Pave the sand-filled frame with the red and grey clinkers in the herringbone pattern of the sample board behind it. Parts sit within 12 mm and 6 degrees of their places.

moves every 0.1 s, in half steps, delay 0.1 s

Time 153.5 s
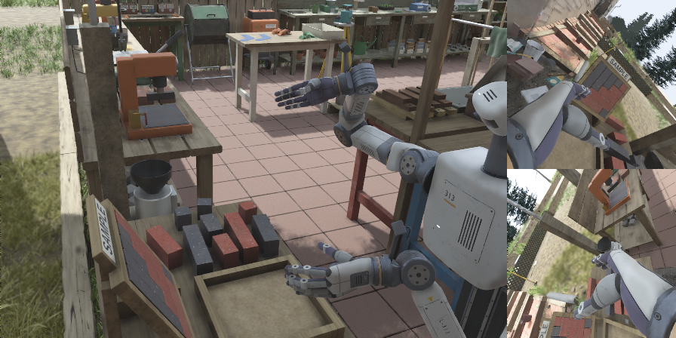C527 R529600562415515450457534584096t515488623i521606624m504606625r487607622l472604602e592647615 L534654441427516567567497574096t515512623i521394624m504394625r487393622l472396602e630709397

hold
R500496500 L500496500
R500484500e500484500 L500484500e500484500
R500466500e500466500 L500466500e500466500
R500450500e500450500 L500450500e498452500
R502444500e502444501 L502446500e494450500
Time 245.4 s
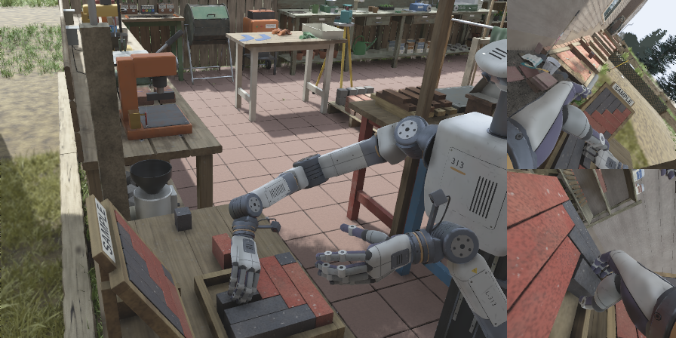C527 R497702468467589469537482409059t515510624i521584625m504584625r487583621l472585609e552664567 L543630423416516552553497585096t515512623i521394624m504394625r487393622l472396602e646686397

R503472497500504500500
R499468504500510500500i500497501r500501500l500501500
R496468517502520500500i500492501
R494470533504530501500
R494478543504536501500
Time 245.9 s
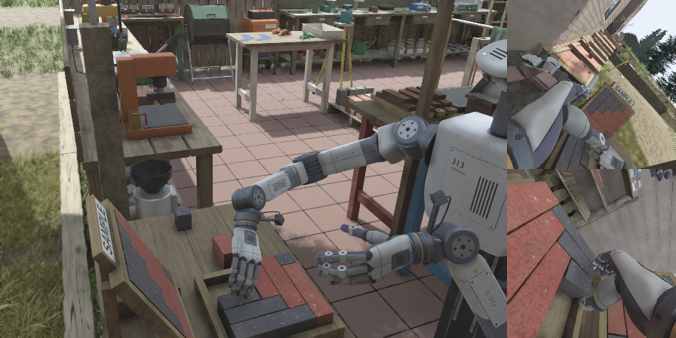C527 R497696469465589472531482407061t515510624i521588625m504584626r487584621l472587609e551661569 L543630423416516552553497585096t515512623i521394624m504394625r487393622l472396602e646686397

R492486550504536501500m500501500
R490494552504538499500
R489498554504538499500t500499500r500501500
R491500554504538499500
R489498554504538501500l500501500
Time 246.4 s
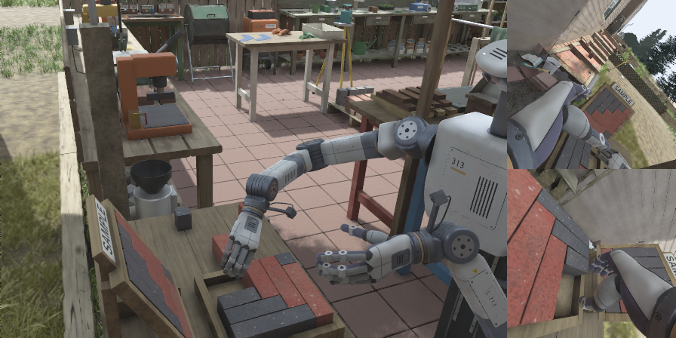C527 R494692483458590490496487401060t515509624i521584625m504585626r487585621l472587609e556655583 L543630423416516552553497585096t515512623i521394624m504394625r487393622l472396602e646686397

R489498554506540499500e514482530
R489500554506540499500i500501500e513484526
R489500552504538499500
R487500555504538499500m500501500
R487500555503540497500
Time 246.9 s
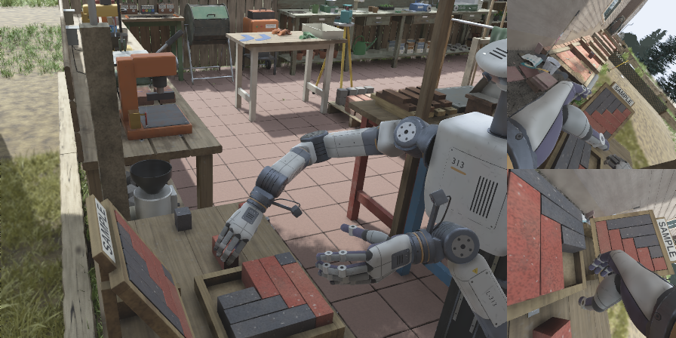C527 R491692497458590507463490407061t515509624i521585625m504585626r487585621l472588609e559651589 L543630423416516552553497585096t515512623i521394624m504394625r487393622l472396602e646685397

R487500555503540497500t500499500r500501500
R487500555505538497500
R489500554505538497500
R489500552503538497500
R487502553503538497500
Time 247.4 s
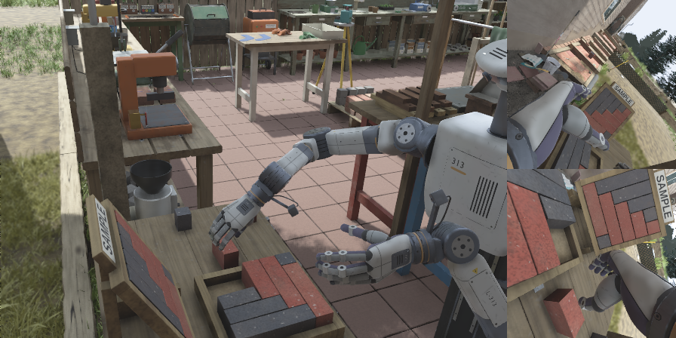C527 R489692511465591522437494423062t514508624i521585625m504585625r487586621l472588609e561650591 L543630423416516552553497585096t515512623i521394624m504394625r487393622l472396602e646685397

R485506555503538495500
R487510553503538495500
R489518544503534497500
R492522533503530497500
R495522520501522498500
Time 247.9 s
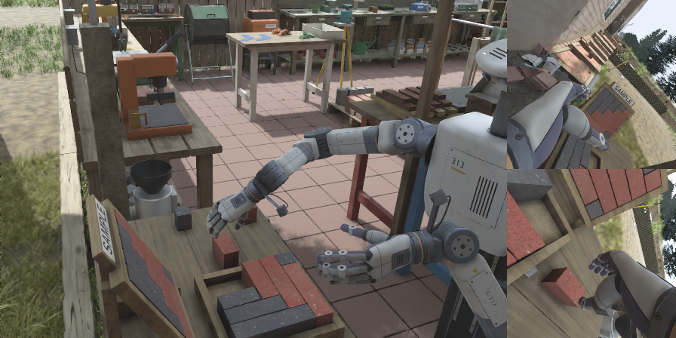C527 R486694524477591534415498447062t514508624i521585625m504585625r487586621l472588609e561651592 L543630423416516552553497585096t515512623i521394624m504394625r487393622l472396602e646685397

R498516507501514498500
R499512502
R500506500500504500500
hold
hold
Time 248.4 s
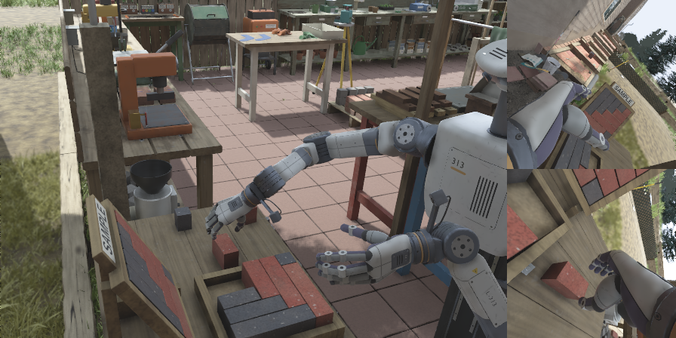C527 R485698527483591537409500458062t514508624i521585625m504585625r487586621l472588609e561654590 L543630423416516552553497585096t515512623i521394624m504394625r487393622l472396602e646685397

hold
hold
hold
R498502499
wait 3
R500514500
R500528500
